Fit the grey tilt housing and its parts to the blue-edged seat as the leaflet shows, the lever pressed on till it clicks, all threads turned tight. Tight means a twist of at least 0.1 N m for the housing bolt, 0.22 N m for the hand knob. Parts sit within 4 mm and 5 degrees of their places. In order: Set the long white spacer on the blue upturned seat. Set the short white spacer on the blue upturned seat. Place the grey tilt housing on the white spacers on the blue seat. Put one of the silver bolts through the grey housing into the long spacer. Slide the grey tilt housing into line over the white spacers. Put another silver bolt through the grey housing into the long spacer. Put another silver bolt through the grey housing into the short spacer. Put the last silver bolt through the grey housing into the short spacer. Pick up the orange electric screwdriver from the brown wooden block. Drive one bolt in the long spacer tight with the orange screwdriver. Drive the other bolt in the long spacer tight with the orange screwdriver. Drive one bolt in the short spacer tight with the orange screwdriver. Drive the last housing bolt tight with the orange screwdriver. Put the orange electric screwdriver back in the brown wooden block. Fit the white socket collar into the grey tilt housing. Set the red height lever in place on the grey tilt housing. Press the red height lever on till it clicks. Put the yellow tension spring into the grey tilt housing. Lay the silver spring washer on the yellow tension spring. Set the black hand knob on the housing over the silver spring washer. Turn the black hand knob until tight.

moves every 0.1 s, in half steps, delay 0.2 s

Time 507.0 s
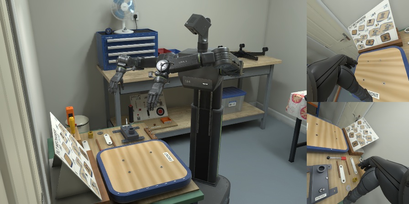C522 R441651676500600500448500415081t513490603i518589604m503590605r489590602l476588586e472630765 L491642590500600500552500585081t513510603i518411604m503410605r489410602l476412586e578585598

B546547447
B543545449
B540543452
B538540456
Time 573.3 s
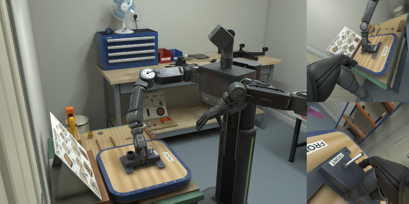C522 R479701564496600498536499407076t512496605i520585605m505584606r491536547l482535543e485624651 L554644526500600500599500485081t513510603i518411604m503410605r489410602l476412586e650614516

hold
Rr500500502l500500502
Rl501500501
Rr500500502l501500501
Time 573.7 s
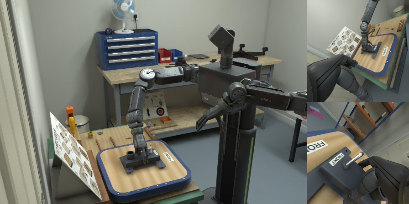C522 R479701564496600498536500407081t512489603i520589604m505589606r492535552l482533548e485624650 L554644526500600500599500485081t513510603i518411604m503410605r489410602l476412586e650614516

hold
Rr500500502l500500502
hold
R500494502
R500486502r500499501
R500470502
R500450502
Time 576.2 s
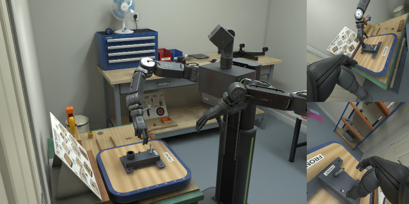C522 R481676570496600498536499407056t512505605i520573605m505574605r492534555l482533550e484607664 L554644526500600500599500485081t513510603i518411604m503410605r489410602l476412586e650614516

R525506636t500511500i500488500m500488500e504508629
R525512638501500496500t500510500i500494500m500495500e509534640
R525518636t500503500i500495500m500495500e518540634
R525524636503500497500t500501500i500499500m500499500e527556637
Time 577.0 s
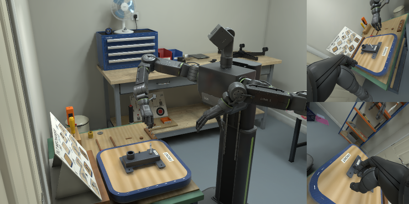C522 R488680612498600498535499406018t513524604i520554605m505555605r492534555l482533550e491615707 L554644526500600500599500485081t513510603i518411604m503410605r489410602l476412586e650613516

R523552628503500497500t500498500
R522556626
R521564614
R518574599
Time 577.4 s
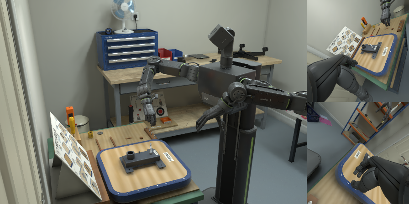C522 R492687633499600499535499406018t513524604i520555605m505555605r492534556l483533550e503623724 L554644526500600500599500485081t513510603i518411604m503410605r489410602l476412586e650613516

R513584571
R509588545
R506574523
R502556510
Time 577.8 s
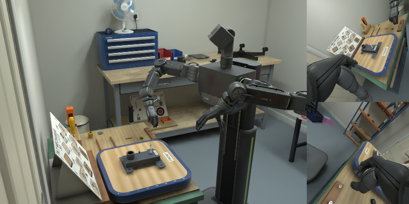C522 R495700648500600499535499406020t513523604i520555605m505555605r492534556l483533550e510627732 L554644526500600500599500485081t513510603i518411604m503410605r489410602l476412586e650613516

R503532505
R502514501
hold
hold
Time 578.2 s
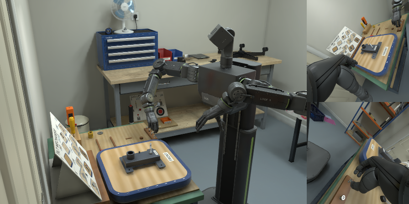C522 R495709650500600500535500406020t513523604i520555605m505555605r492534556l483533550e508627730 L554644526500600500599500485081t513510603i518411604m503410605r489410602l476412586e650613516

hold
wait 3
R501500498
hold
hold
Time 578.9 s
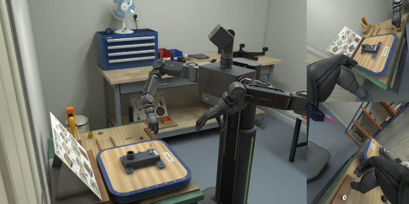C522 R495709650500600500535500406020t513523604i520555605m505555605r492534556l483533550e508627730 L554644526500600500599500485081t513510603i518411604m503410605r489410602l476412586e650613516

hold
hold
R500506500500498500500
R498514499
R498526499502498500500
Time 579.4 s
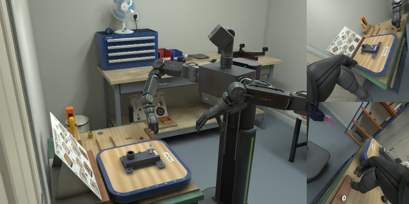C522 R495709649500600500535500406020t513523604i520555605m505555605r492534556l483533550e508627729 L554644526500600500599500485081t513510603i518411604m503410605r489410602l476412586e650613516

R498532499
R498530499
R500522500e491508488
R502514500e499510494
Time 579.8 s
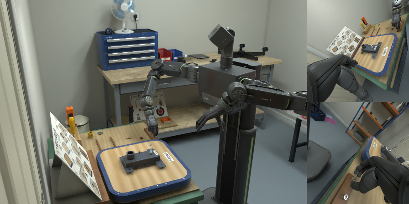C522 R494714649500600501536501407020t513523604i520555605m505555605r492534556l483533550e504627726 L554644526500600500599500485081t513510603i518411604m503410605r489410602l476412586e650613516

R502506501e500508498
hold
hold
hold
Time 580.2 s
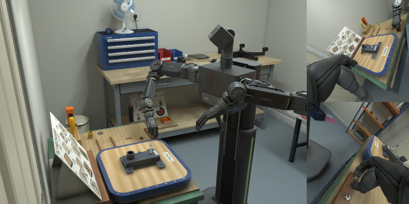C522 R494716649500600501536501407020t513523604i520555605m505555605r492534556l483533550e504629726 L554644526500600500599500485081t513510603i518411604m503410605r489410602l476412586e650613516

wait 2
Rt500504500i500496500m500495500
hold
Ri500496500
Rt500503500i500495500m500495500
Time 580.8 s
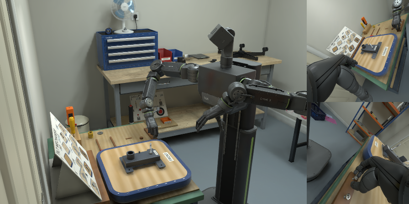C522 R494716649500600501536501407014t513526604i520553605m505552605r492534556l483533550e504629726 L554644526500600500599500485081t513510603i518411604m503410605r489410602l476412586e650613516

Rt500503500m500495500
Ri500495500m500495500
Rt500503500i500495500m500495500
Rt500499500i500495500m500499500
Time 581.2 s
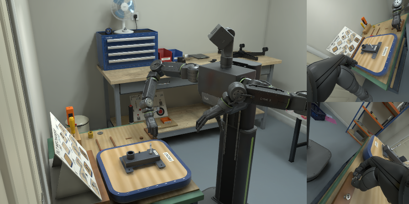C522 R494716649500600501536501407007t513529604i520548605m505547605r492534556l483533550e504629726 L554644526500600500599500485081t513510603i518411604m503410605r489410602l476412586e650613516

Rt500503499i500499499m500499499r500500499
Rt500505499r500500498l500500498
Rt501507499i500499499m500497499r500500497
Rl500500498
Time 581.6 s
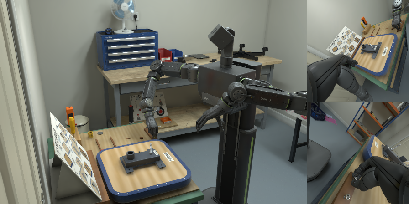C522 R494716649500600501536501407006t513528604i520546605m505546605r492534555l483533549e504629726 L554644526500600500599500485081t513510603i518411604m503410605r489410602l476412586e650613516

Ri499497499r500500498l500500498
R502496500i499496499r500501498
R502492500l500501499
R500488500
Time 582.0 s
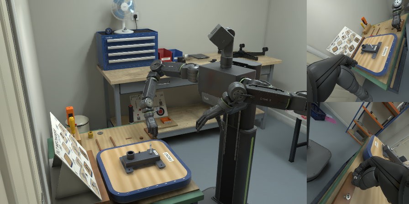C522 R494716649500600501536501407004t513530605i520547605m506545605r492534552l482533547e504629726 L554644526500600500599500485081t513510603i518411604m503410605r489410602l476412586e650613516

R500488502
hold
hold
hold
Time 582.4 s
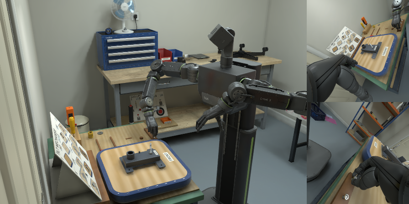C522 R494714649500600501536501407004t513530605i520547606m506545605r492535551l482534546e505628726 L554644526500600500599500485081t513510603i518411604m503410605r489410602l476412586e650613516

hold
R502492500
R502484500
R502466501
R502450501
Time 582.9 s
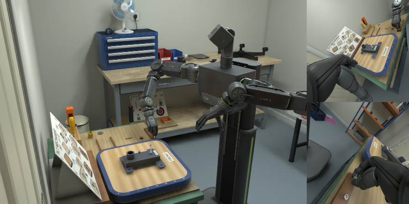C522 R494713649500600501536501407004t513530605i520547606m506545605r492535551l482534546e505628727 L554644526500600500599500485081t513510603i518411604m503410605r489410602l476412586e650613516

R503430495
R503418485500502498500t500504499i499497499
R505414462500506498500t500504499
R507420437500510498500
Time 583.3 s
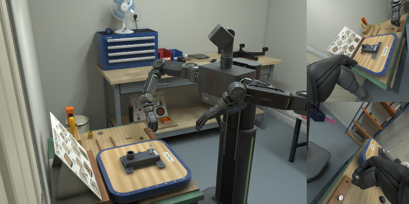C522 R494703648500600501536501407000t513532604i520545605m505544605r492535551l482534546e508627730 L554644526500600500599500485081t513510603i518411604m503410605r489410602l476412586e650613516

R510432407500514500500m500499500
R513444386500518500500m500498500
R516450373498520500500
R517456366498522500500
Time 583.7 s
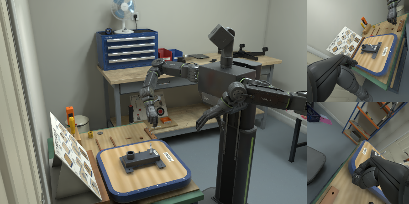C522 R495692635500600501529501404000t513533604i520544605m505543605r492535551l482534546e503625725 L554644526500600500599500485081t513510603i518411604m503410605r489410602l476412586e650613516

R517458366498522500500i500498500
R517462364498522500500
R517466364496522501500m500498499e443482374
R516472362496522501500t500503499e451482366
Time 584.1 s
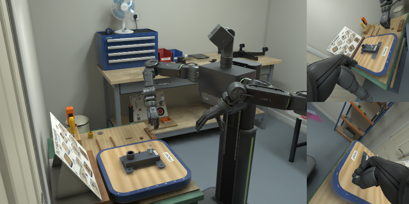C522 R497685613500600501518501402000t513533604i520544605m506543605r492535551l482534546e491623708 L554644526500600500599499485081t513510603i518411604m503410605r489410602l476412586e650613516

R518480362498522500500e460484361
R518488360498522500500e471492355
R518494360498522500500e483498352
R518498360498522500500e494502355
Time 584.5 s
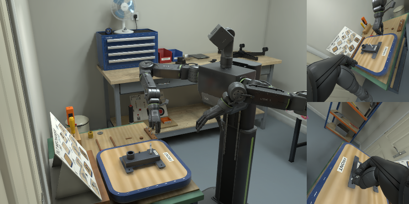C522 R499681591500600501506501400000t514533604i520543605m506542605r492535551l482534546e483621685 L554644526500600500599499485081t513510603i518411604m503410605r489410602l476412586e650613516

R516500360498522500500
R517506364498522500500
R514518377496520501500
R512536396496518501500
